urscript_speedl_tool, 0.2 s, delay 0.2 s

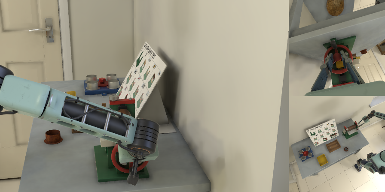R -39 575 1083, -12 61 78, -99 1 -16, 29. Base. Camera 658, 0 33 94, 100 1 0

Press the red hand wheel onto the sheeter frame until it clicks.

speedl(in_tool([0.001, -0.001, -0.001, 0.00, 0.00, 0.00]), a=5)
rq_move(169)
set_base([0.000, -0.001, 0.00])
